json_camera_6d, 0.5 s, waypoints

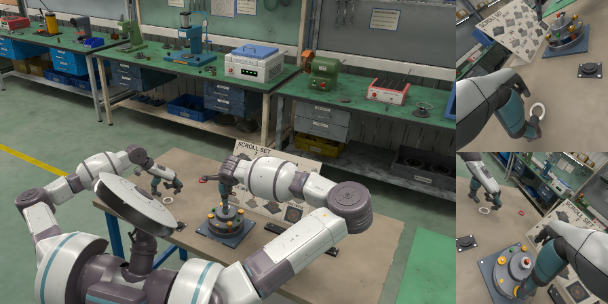R -8 196 1565, 0 86 50, 0 -50 86, 83, tips 22 -12 152, 22 128 153, 8 54 93. L -285 199 1790, 2 87 50, -98 12 -17, 33, tips 23 -22 138, 23 -96 140, 8 -55 93. Base. Camera 1104, 0 -87 -50
{"right": {"position": [-0.008, 0.196, 1.565], "rotation": [-1.000, -0.005, 0.000, 0.002, -0.503, 0.864], "gripper": 0.083, "thumb": [0.022, -0.012, 0.152], "index": [0.022, 0.128, 0.153], "middle": [0.008, 0.054, 0.093]}, "left": {"position": [-0.285, 0.199, 1.790], "rotation": [0.208, 0.483, -0.851, -0.978, 0.117, -0.173], "gripper": 0.033, "thumb": [0.023, -0.022, 0.138], "index": [0.023, -0.096, 0.140], "middle": [0.008, -0.055, 0.093]}, "base": [0.000, 0.000, 0.000]}

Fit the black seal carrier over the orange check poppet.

{"right": {"position": [0.063, 0.157, 1.556], "rotation": [-1.000, -0.002, -0.004, -0.002, -0.504, 0.864], "gripper": 0.055, "thumb": [0.021, 0.008, 0.153], "index": [0.021, 0.109, 0.155], "middle": [0.008, 0.055, 0.094]}, "left": {"position": [-0.285, 0.199, 1.790], "rotation": [0.208, 0.483, -0.851, -0.978, 0.117, -0.172], "gripper": 0.033, "thumb": [0.023, -0.021, 0.138], "index": [0.023, -0.096, 0.139], "middle": [0.008, -0.055, 0.092]}, "base": [0.000, 0.000, 0.000]}
